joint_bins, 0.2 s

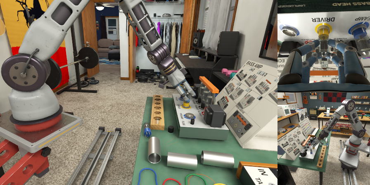R joints 42 33 114 -99 17 30, 726 -484 114, 23 -59 -77, 93 37 0, 21, tips 18 -18 146, 18 19 146, -18 5 141, -18 -5 141. Torso joints 385. Camera -29 -609 391, 83 44 -34, 47 -88 1

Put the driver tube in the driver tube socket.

128 127 128 129 128 127 14 128 110 138 126 152 145 128 143 139 128 113 139 128
